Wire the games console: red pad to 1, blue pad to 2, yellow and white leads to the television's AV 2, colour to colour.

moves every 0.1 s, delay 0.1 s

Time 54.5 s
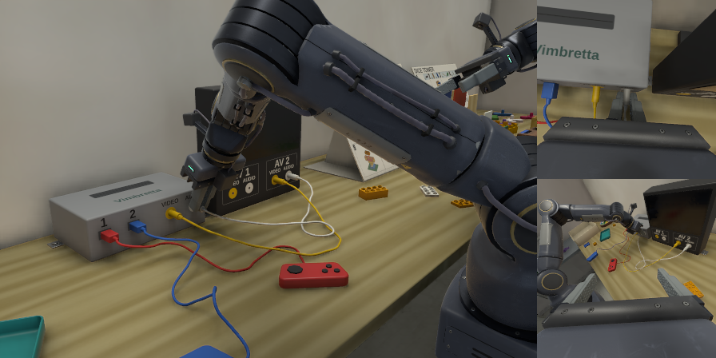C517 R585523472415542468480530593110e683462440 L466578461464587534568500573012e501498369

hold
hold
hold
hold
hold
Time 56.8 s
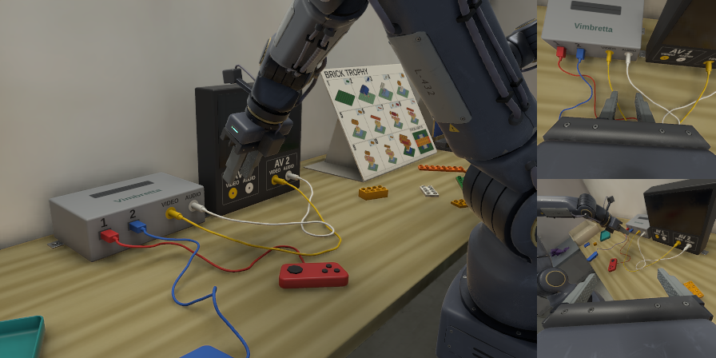C517 R586523472415542468480530593110e683462440 L487557442464587534568500573031e524475351

hold
hold
hold
hold
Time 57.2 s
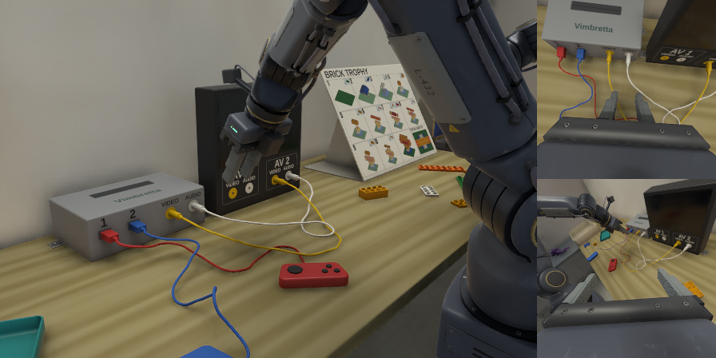C517 R586523472415542468480530593110e683462440 L487557442464587534568500573031e524475351

hold
hold
hold
hold
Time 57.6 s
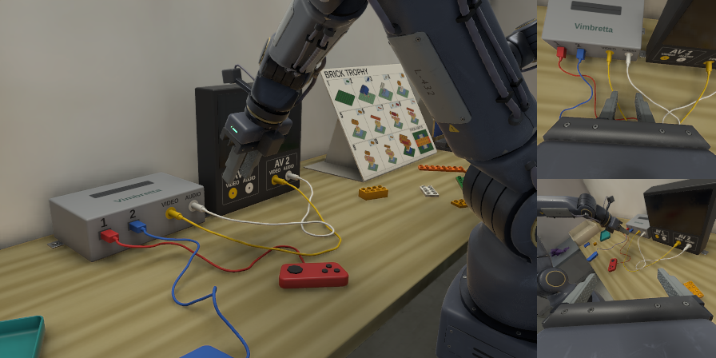C517 R586523472415542468480530593110e683462440 L487557442464587534568500573031e524475351

done
